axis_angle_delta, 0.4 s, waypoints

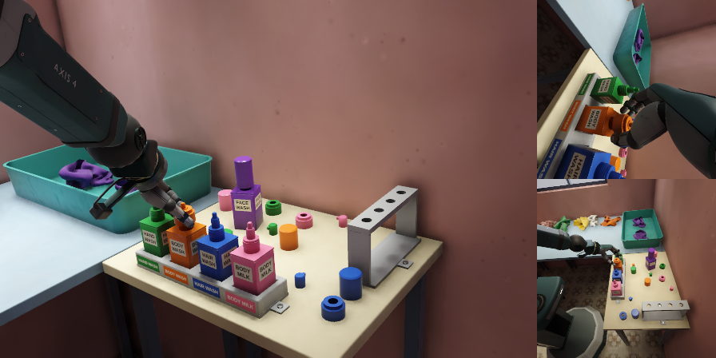R 506 232 919, 50 -23 -84, 42 91 0, 39, tips 15 20 125, 24 74 126, 6 73 126. Base. Camera 7 -395 1269, 71 61 -35, 63 -78 -7

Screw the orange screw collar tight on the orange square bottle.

position: 0.1 -0.1 0.0; rotation: 0.35 0.64 -0.68 10.7; gripper: 1.7; thumb: 0.0 0.6 -0.1; index: -0.1 -0.5 -0.1; middle: 0.0 -0.5 -0.1
base: 0.0 0.0 0.0
